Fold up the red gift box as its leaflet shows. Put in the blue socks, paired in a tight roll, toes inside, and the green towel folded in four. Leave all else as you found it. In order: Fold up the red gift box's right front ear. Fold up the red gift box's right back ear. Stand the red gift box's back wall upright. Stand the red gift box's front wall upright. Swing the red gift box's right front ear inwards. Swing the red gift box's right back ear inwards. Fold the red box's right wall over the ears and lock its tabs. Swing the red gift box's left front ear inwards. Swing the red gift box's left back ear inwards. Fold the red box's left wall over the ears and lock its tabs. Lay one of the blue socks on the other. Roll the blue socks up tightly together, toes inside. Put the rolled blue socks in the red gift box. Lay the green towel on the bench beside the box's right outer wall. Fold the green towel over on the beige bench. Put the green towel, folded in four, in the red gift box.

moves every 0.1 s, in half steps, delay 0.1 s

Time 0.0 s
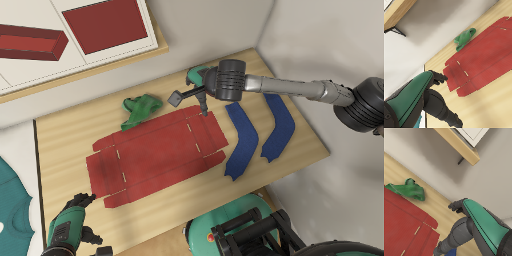C567 R502615323500600500462500592096t515488623i521606624m504606625r487607622l472604602e595587299 L431637239499600501539501408096t515512623i521394624m504394625r487393622l472396602e476631153

hold
R502500501 L503500500
R506500502 L506500502 B500502500
R510500504 L510500504 B500505500
R513498503 L512498505 B500508500
R516498506 L516500506 B500509500
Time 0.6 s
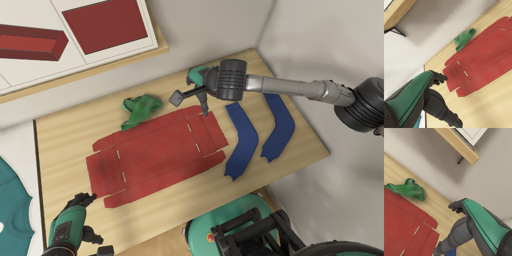C567 R502615323500600500462500592096t515488623i521606624m504606625r487607622l472604602e595587299 L431637239499600501539501408096t515512623i521394624m504394625r487393622l472396602e476631153

R519498509 L520500507 B500511500
R525500511 L526500510 B500513500
R528500511 L528498511 B500515500
R528500511 L528500511 B500516500
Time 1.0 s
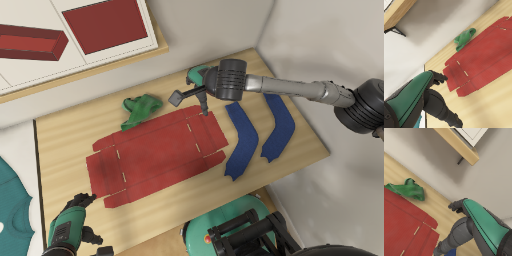C567 R502615323500600500462500592096t515488623i521606624m504606625r487607622l472604602e595587298 L431637239499600501539501408096t515512623i521394624m504394625r487393622l472396602e473632151

R529498512 L528500511 B500516500
R529498512 L531500514 B500517499
R532500512 L531498514 B500517499
R530500511 L531498514 B500516500
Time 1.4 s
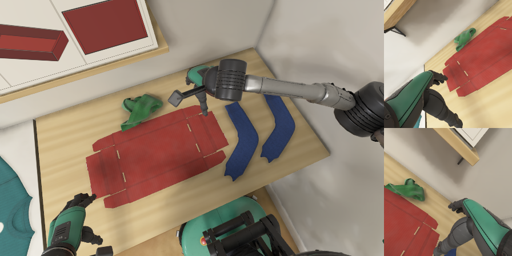C567 R502615323500600500462500592096t515488623i521606624m504606625r487607622l472604602e595587297 L431637239499600500539501408096t515512623i521394624m504394625r487393622l472396602e467632149

R528500511 L526498510 B500515500
R526500510 L526498510 B500514500
R525500511 L523500510 B500513500
R519500509 L520500507 B500511500
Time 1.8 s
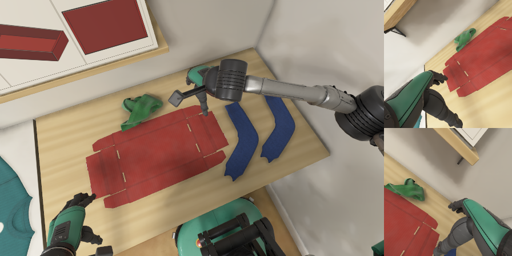C567 R502615323500600500462500592096t515488623i521606624m504606625r487607622l472604602e595587294 L431637239499600500539501408096t515512623i521394624m504394625r487393622l472396602e461633147

R517500507 L516498506 B500509500
R512500505 L512498505 B500506500
R509498502 L509498505 B500504500
hold
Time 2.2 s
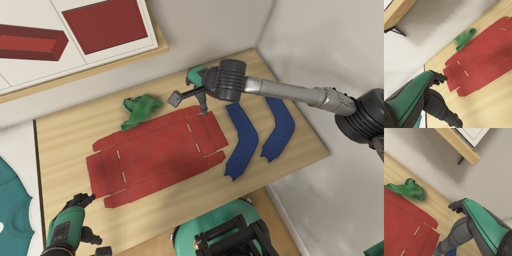C567 R502615323500600500462500592096t515488623i521606624m504606625r487607622l472604602e595588293 L430637239499600500539501408096t515512623i521394624m504394625r487393622l472396602e458633146

L503500500
hold
hold
L502500501
